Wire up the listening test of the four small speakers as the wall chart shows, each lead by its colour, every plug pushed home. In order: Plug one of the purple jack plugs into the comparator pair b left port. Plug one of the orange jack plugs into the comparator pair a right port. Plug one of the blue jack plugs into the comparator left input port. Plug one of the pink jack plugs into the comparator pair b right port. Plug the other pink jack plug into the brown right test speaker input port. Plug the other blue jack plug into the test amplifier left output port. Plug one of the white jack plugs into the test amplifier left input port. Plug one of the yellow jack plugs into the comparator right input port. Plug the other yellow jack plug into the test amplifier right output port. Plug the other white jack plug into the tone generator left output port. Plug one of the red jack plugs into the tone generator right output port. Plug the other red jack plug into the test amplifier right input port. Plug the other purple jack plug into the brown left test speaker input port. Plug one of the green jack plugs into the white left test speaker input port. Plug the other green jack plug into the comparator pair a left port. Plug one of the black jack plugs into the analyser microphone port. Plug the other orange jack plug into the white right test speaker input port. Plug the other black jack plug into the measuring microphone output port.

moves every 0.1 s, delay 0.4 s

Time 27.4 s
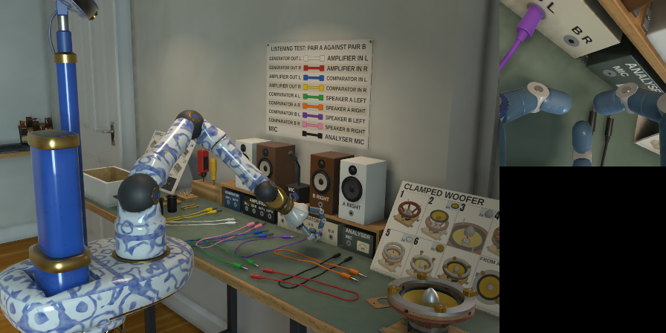C511 R561642672574564522554464424023t500480633i517509632m483509632e453549664

R505499466499518506500e520482478
R504498466500518506500e523480473
R505498466500517505500
R504499467500517505500
R505499469500517505500
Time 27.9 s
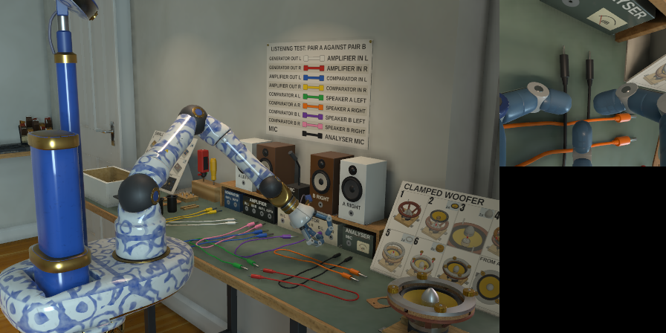C511 R563642653571571497529467410023t500480633i517509632m483509632e456545660

R505500471500516505500
R505502474501514504500
R505502479501512503500
R504502484501509503500e515500484
R504503488501506502500e513500485
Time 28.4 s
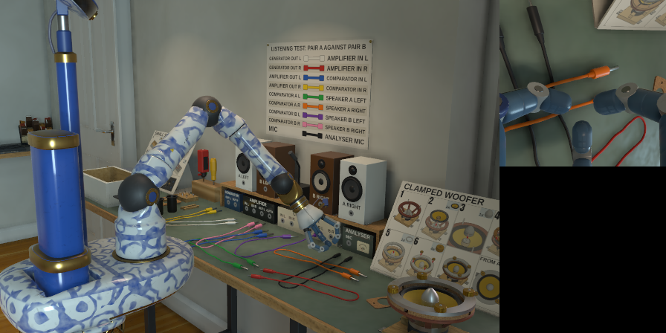C511 R565641634560577476502469405023t500480633i517509632m483509632e468537646

R504503492500504501500e509501491
R502503496e506502495
hold
hold
R500500500
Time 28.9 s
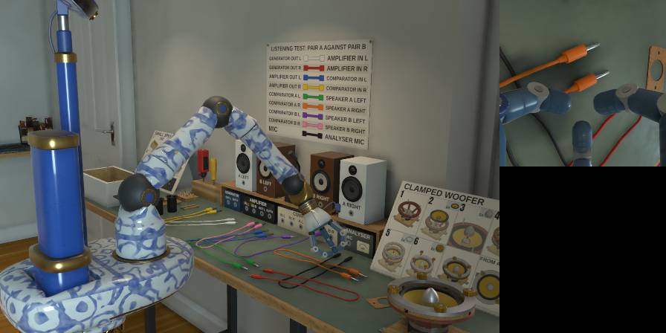C511 R568643624551580467486470406023t500480633i517509632m483509632e477537637

hold
R501500499
R502501498
R504503497500499500500
R507506493500497500500
R510508490500497500500
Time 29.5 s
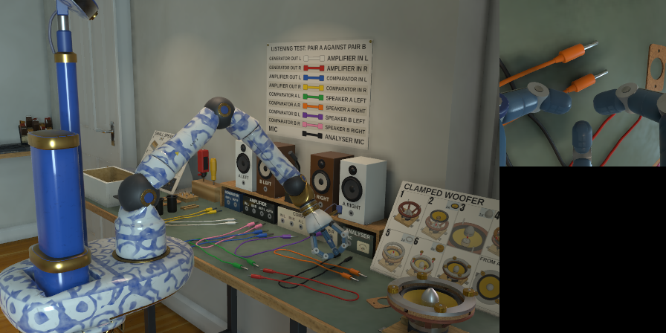C511 R568644624550580467485470406023t500480633i517509632m483509632e478537636

R512510489501497500500
R512512490501497500500
R509511491500497499500
R506509493
R503506497500499500500
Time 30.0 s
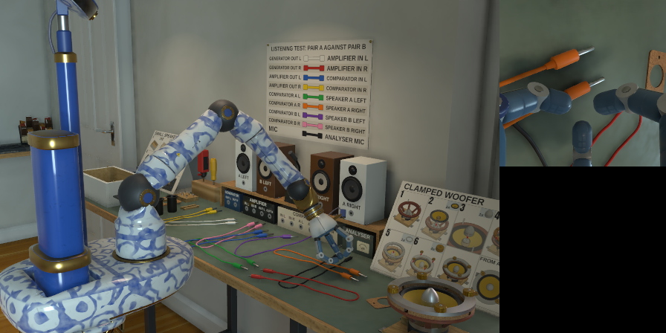C511 R572647620551580468489470405023t500480633i517509632m483509632e481539634

R502504498
R501502499
hold
hold
R500502500
